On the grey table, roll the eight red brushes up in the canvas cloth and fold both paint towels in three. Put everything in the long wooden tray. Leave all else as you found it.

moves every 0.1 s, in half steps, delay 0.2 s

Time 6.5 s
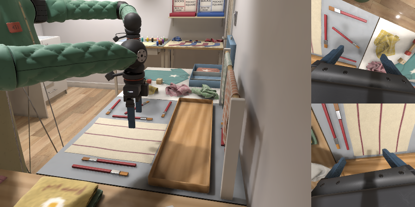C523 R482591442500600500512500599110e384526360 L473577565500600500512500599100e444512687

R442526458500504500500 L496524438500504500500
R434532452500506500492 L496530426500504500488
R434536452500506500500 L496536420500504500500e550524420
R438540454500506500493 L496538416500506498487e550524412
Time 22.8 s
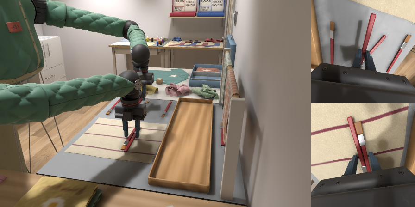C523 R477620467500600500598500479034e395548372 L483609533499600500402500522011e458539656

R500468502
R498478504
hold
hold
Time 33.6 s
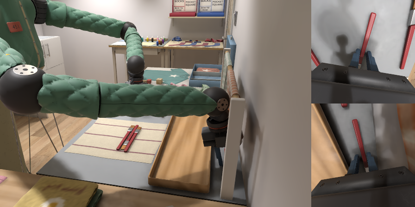C523 R557622422524597495595475480023e422546394 L477623543500600500417500555020e453542665

R498498502500500500497 L498498500500500500496
hold
L500496502500500500497
L500498502
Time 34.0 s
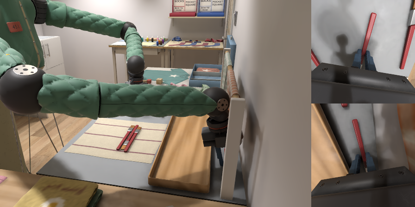C523 R557622422524597495595476480018e422546394 L477623543500600500417500555012e454542664

L498498502500500500497
hold
R498496502500500500496
hold
R498496502500500500497
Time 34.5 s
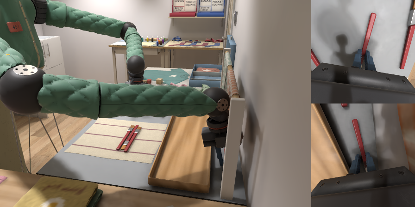C523 R557622422524597495595476480018e422546394 L477623543500600500417500555011e453542664

R498496502
R498496502498502500497
R498496502498502498497
R498496502500500498497
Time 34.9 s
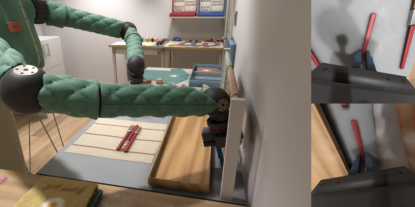C523 R557622422524597495595476479013e422546395 L477623543500600500417500555011e453542664

R498498502500500500497
R498498502500500500497
hold
R498498502500500500497
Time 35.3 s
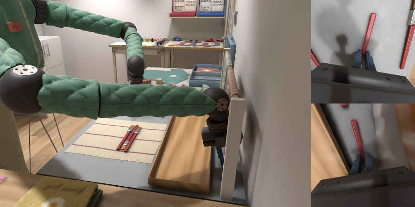C523 R557622422524597494595475479012e422546394 L477623543500600500417500555011e453542664

hold
hold
hold
hold
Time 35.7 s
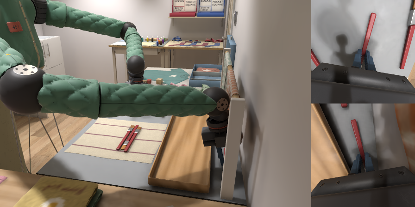C523 R557622422524597494595475479012e422546394 L477623543500600500417500555011e453542664

R498496502500500498500 L498488500
R498494502 L498480496
R498490502498500494500 L500468492500498500500
R496488502498500492500 L498464490500496500500
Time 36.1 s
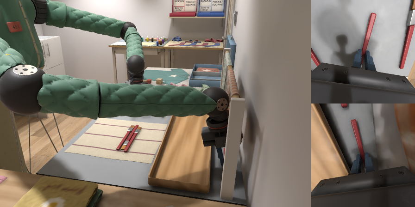C523 R557622422525597494594475479012e422546394 L477622543500600500417500555011e454541664

R496486500498500490500 L498464488500494500500
R496484502498500488500 L498472484500494500500
R498484502496500486500 L498482476500494500500
R496486502496500484500 L498490468500494500500
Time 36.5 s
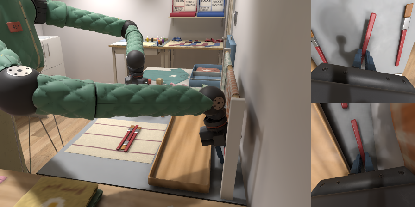C523 R557620422532594493592467480011e419546391 L477615539500600500415500552011e455539662

R496484504496500480500 L498496454500492500500
R494484502496500478500 L498496442500490500500
R494482502496500478500 L496496428500490500500
R494482502496500478500 L496494418498490498500
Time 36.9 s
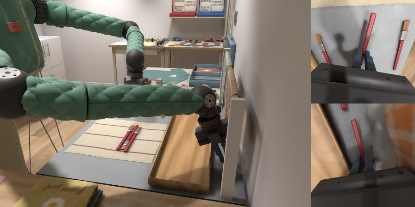C523 R556618423543590490587455481011e414546386 L477614530499600500412499547011e459540654

R494482502496500482500 L496496412498488498500
R492484506496500488500 L496496406500486500500
R488482504498500494500 L496496402500488500500
R486482504 L496494402500488500500e522508394
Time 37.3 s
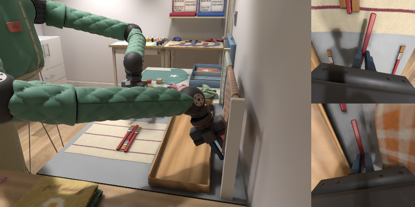C523 R555615423554583488581444482011e409546382 L477614512500600500408500540011e464544637

R480482506 L494494402498488498500
R476482508500500502500 L496494406498488498500
R470482506500500504500 L494496408498488500500
R468482506 L496496416500490500500
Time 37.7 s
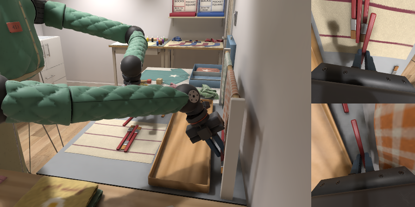C523 R552612423555583488581444482011e407545380 L476614491500600500405500532011e468545617

R466486506502500504500 L496496426500492498500
R466488506502500504500e496492494 L496496438500492498500
R464488502502500506500e496492494 L496496454498494500500
R458488500500500510500 L496496464498496500500
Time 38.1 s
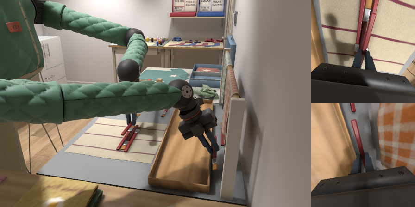C523 R546610424552584488582446482011e403543376 L476614475500600500403500525011e469546601

R452490498502500514500 L498500478
R448488494504500516500 L498504486500498498500
R444488490506500520500 L498512492500496500500
R440490488504500522500 L496516492
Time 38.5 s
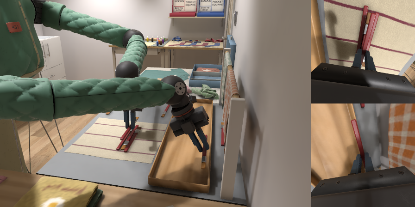C523 R535608423544589490587455481011e399541372 L475615469500600500403500523011e468547596

R442490486504500522500 L498518494
R446492488504500522500 L498518494
R452490488506500522500 L498514496
R458492490504500518500 L498508498
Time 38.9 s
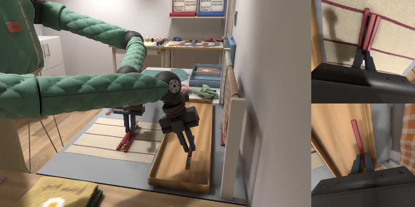C523 R523607419529595493593470479011e394538368 L475619467499600500402499522011e467549594

R468494492502500512500
R476496496502500510500 L498498502
hold
hold
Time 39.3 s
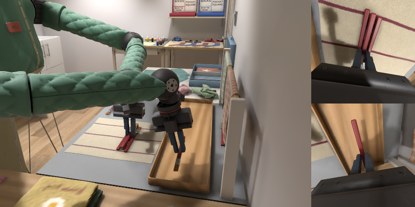C523 R518607418522598495595478479011e392537367 L475620467500600500402500522011e467550593

hold
L498496502500498500509
hold
hold
hold
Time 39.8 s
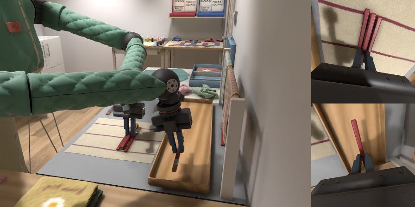C523 R518607418521598495595479479011e392536367 L475620467499600500402500521011e467550593

hold
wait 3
R498498500 L500482504
L500468506
L500460508
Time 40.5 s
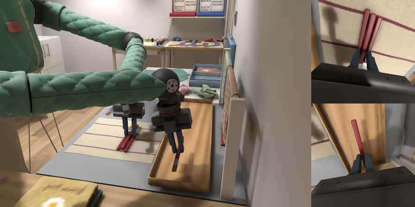C523 R518607418521598495595479479011e392537367 L475619467499600500402499521020e467549593

L500464510
L506476516
L512488526
L520496542500502500500
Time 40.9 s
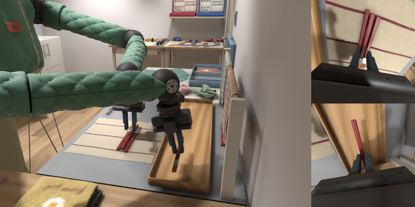C523 R518607418521598495595479479011e392537367 L476613469500600500402500521020e468546595

R498496502 L528496554500502500503
L534496566
L540496576500502500504
L544498588
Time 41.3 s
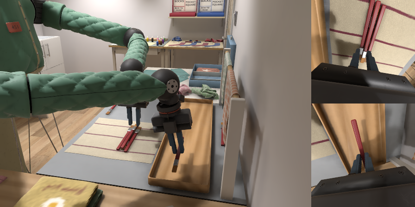C523 R518607417521598495595479479011e392537367 L481612477500600500402500522022e469545605

R496496504 L546498590500502500500
R490496510500500502500 L550498596500502500500
R482498520 L552498596500502500503
R468498538500500506500 L554498600500502500500
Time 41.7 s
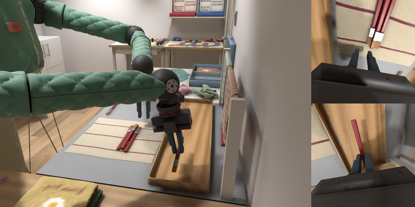C523 R517607418520598495595479479011e392537367 L490612495500600500403500523024e468543621

R456498556502500508500 L550496594
R442498572502500510500 L548496592500502498500
R434500580502500510500 L544498584500504498500
R430498586502500510500e516508512 L538498572
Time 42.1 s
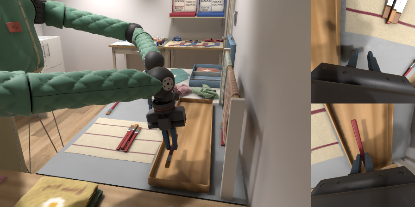C523 R509608428515599496596484479011e391537367 L503612517500600500403500525027e465540638

R426500592504500512500 L536496566500502500503
R426500592504500514500 L526496552
R428504588502500512500 L518498538
R436504580502500510500 L512504526
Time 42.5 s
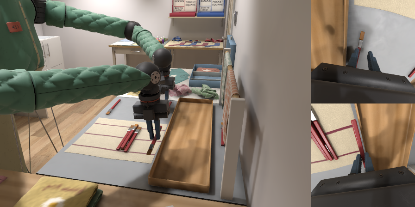C523 R496608444509600498597491478011e392539368 L509612529500600499404500527027e462539647

R444504572502500510500 L508512516
R454502558502500508500 L504522512
R468502542 L502530512
R480506526 L502532512
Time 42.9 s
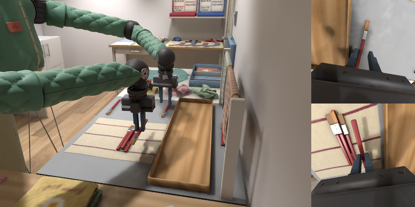C523 R483609461501600499598499478011e395542370 L512615534500600500404500527030e461539649

R486510518500500502500 L502532510500500500497
R490516512 L502526506500500500497
R492520512 L500518504
R492522510
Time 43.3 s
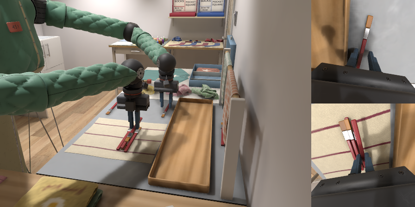C523 R480612465500600499598500478011e396543371 L513622536499600500404500527027e460543649

R492520508
R494514506
R496508506 L498498502
R498502504
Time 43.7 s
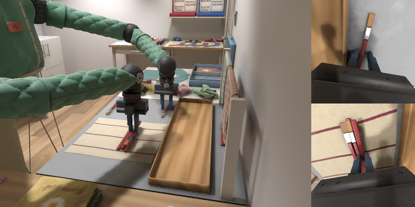C523 R479616466500600499598500478011e396546372 L513623536500600500404500527027e460543649

hold
hold
R498498502500500500509 L498496502500500500496
hold
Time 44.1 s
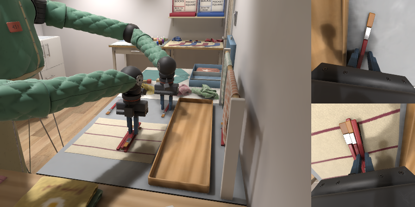C523 R478617466500600499598500478011e396546372 L513623536500600500404500527027e460543649

hold
L498498502500500500496
hold
L498498502500500500496
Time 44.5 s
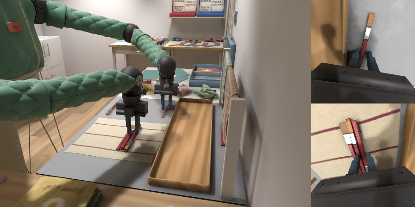C523 R478618466500600500598500478020e396546372 L513623536499600500404500527021e460543649

hold
L498496502500500498496
hold
L498496502500500500497
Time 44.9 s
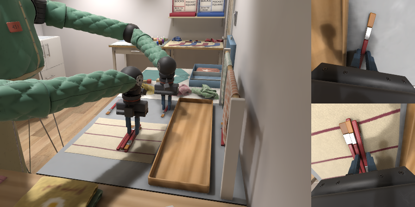C523 R478618466500600500598500478020e396546372 L513623536500600500404500527013e460543649

hold
L498498500500500500497
hold
L498498502
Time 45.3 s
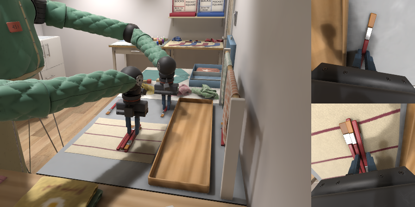C523 R478618466500600500598500478020e396546372 L513623536500600500404500527012e460543649

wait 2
R500488500 L498492502
R500480500 L498486500
R500472500 L496478498
R498468502 L494472498
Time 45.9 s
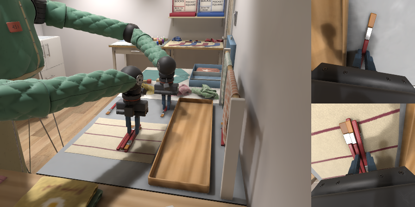C523 R479616466500600500598500478020e396546372 L513622536500600500404500527011e460543649

R498468500e510488502 L496468500
R502472498e510488502 L496468500
R510480494500500498500 L496474498
R520488488500500496500 L496482498
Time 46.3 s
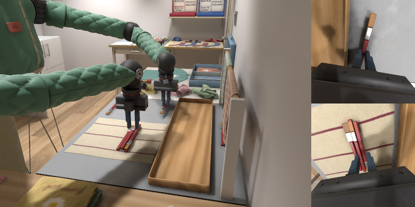C523 R479610466500600500598500478020e396543371 L512617535500600500404500527011e461540650

R536492478498500494500
R550492470498500490500
R566490464496500486500
R574492458496500484500
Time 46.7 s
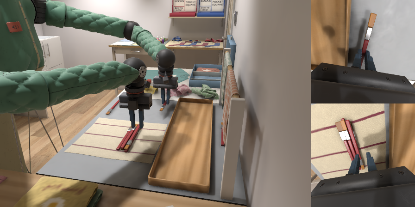C523 R486609461504600499598496478020e396541371 L512615535500600500404500527011e461539649

R582492452496500484500 L494496496
R588494448496500482503 L488496486
R590492448496500482500 L478494468
R590492448496500482500 L468494454500498500500
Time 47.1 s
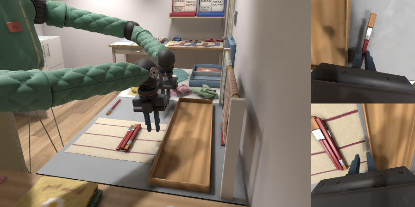C523 R503608451515599496596485478024e398541372 L511615533500600500404500527011e461539649

R588492450496500482500e530498520 L460492440
R580494454496500482500 L454492432500498500500
R572494460496500484500 L446490420
R556496468496500488500 L444490416498498500500
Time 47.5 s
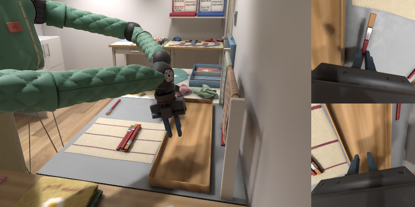C523 R522607441527596494594473479023e402539374 L504614521500600500403500525011e464541640

R542494476496500490500 L442490410498498500500
R526494486 L440490406500496500500
R512496496 L438490406
R502496500500500498500 L438490406500498500500
